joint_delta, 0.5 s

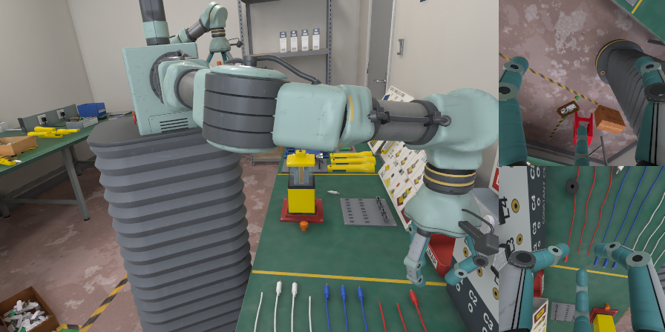R joints 89 91 -100 86 -118 96 15, 336 -633 180, -1 1 -100, -67 75 1, 39, tips 0 -28 147, 24 14 146, -24 14 147. L joints 150 82 -116 116 -136 158 -92, 304 449 433, 0 0 -100, 50 -87 0, 142, tips 0 82 147, 71 -41 147, -71 -41 147. Torso joints 429. Base. Camera -35 -911 532, 28 89 -37, 94 -33 -8

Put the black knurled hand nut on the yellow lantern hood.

R386390361169796258661499t500500500i500500500m500500500 L498501501501500498502500 T501 B500500500
